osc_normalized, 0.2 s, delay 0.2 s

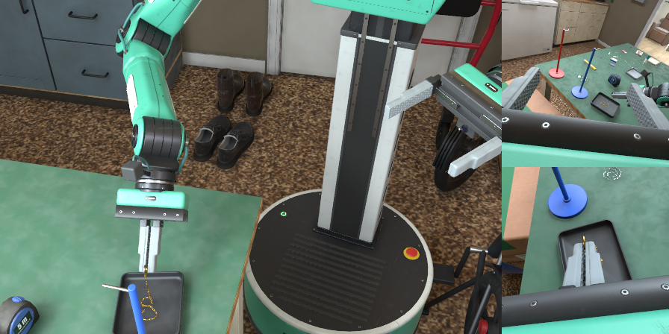R 665 -190 894, 72 24 -65, 32 -95 0, 3. L 526 173 1176, 79 -59 -16, -58 -81 9, 110. Camera 1135 188 1631, -68 -29 -67, -39 92 0

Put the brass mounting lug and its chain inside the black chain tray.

[-0.034, -0.009, -0.136, 0.000, 0.000, 0.000, 0.92, 0.000, 0.000, 0.000, 0.000, 0.000, 0.000, -1.00]
